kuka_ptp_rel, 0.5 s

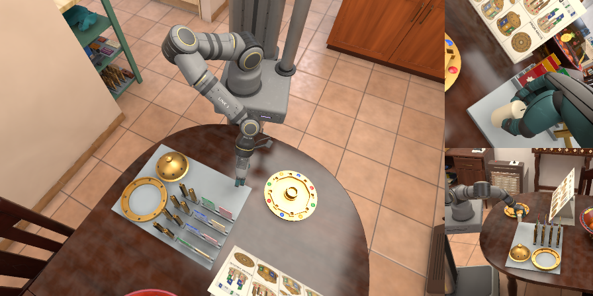R joints 55 60 68 136 -128 55 104, 436 68 96, 0 -1 -100, 100 -7 0, 24, tips 12 18 104, 18 54 105, 4 55 105. Torso joints 581. Base. Camera 776 93 918, -48 -13 -87, -22 97 -2

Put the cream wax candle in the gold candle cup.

PTP_REL {A1 -23.42, A2 2.88, A3 3.32, A4 -11.09, A5 10.05, A6 12.09, A7 4.49}
GRIP(8.4)
SET_thumb({thumb_x 0.5, thumb_y 1.0, thumb_z 0.0})
SET_index({index_x -0.2, index_y -1.0, index_z 0.0})
